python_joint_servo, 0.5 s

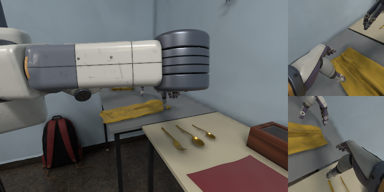R joints 95 44 -105 101 50 -40 52, 647 -130 883, 24 5 -97, 87 44 23, 96, tips 15 -11 123, 21 104 125, 4 105 125, -13 105 122, -28 103 103. L joints 49 13 -25 79 40 -72 3, 702 84 871, 8 -23 -97, -90 41 -17, 96, tips 15 10 123, 21 -103 125, 4 -105 125, -12 -105 122, -28 -101 104. Torso joints 601. Camera 119 -618 1142, 57 76 -31, 80 -60 0
right.servo_j([1.652, 0.770, -1.838, 1.762, 0.869, -0.692, 0.907])
right.gripper.move(0.096)
right.move_thumb(0.015, -0.011, 0.123)
right.move_index(0.021, 0.104, 0.125)
right.move_middle(0.004, 0.105, 0.125)
right.move_ring(-0.013, 0.105, 0.122)
right.move_little(-0.028, 0.103, 0.103)
left.servo_j([0.862, 0.230, -0.436, 1.372, 0.706, -1.262, 0.057])
left.gripper.move(0.096)
left.move_thumb(0.015, 0.010, 0.123)
left.move_index(0.021, -0.103, 0.125)
left.move_middle(0.004, -0.105, 0.125)
left.move_ring(-0.012, -0.105, 0.122)
left.move_little(-0.028, -0.101, 0.104)
torso.move(0.601)

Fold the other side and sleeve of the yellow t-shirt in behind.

right.servo_j([1.654, 0.643, -1.835, 1.598, 1.021, -0.687, 0.822])
right.gripper.move(0.055)
right.move_thumb(0.015, 0.013, 0.125)
right.move_index(0.021, 0.079, 0.125)
right.move_middle(0.004, 0.080, 0.125)
right.move_ring(-0.013, 0.082, 0.122)
right.move_little(-0.027, 0.086, 0.109)
left.servo_j([0.924, 0.209, -0.436, 1.239, 0.705, -1.245, 0.034])
left.gripper.move(0.045)
left.move_thumb(0.015, -0.021, 0.124)
left.move_index(0.021, -0.076, 0.125)
left.move_middle(0.004, -0.080, 0.125)
left.move_ring(-0.012, -0.082, 0.122)
left.move_little(-0.028, -0.079, 0.109)
